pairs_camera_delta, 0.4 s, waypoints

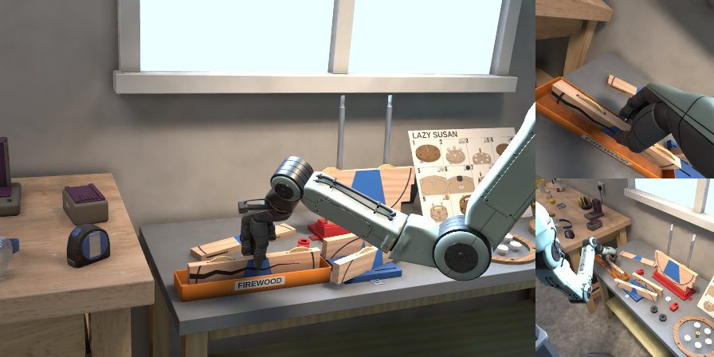R -29 181 1304, -7 95 31, -36 -31 88, 13, tips 20 38 148, 31 70 150, 8 70 150, -13 52 67. Base. Camera 638, 6 -95 -31

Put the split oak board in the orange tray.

position x=-1 y=+16 z=+5 rotation rx=+0.0 ry=+0.0 rz=+0.1 grip=-13 thumb thumb_x=+3 thumb_y=+26 thumb_z=-10 index index_x=-2 index_y=-14 index_z=-5 middle middle_x=-1 middle_y=-13 middle_z=-6 ring ring_x=+0 ring_y=+0 ring_z=+0 | base forward=+0 left=+0 turn_left=+0.0
